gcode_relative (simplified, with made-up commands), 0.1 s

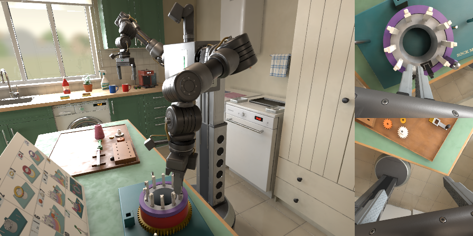R 372 -228 346, 0 0 -100, 50 -87 0, 110. L 508 624 116, 7 -7 -99, -72 -70 0, 8. Base. Camera 743 1053 482, -47 -83 -31, -86 50 -4

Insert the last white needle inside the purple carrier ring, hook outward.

T2 G91 G1 X0.0 Y0.0 Z0.0 A0.0 B0.0 C0.0 S22.7
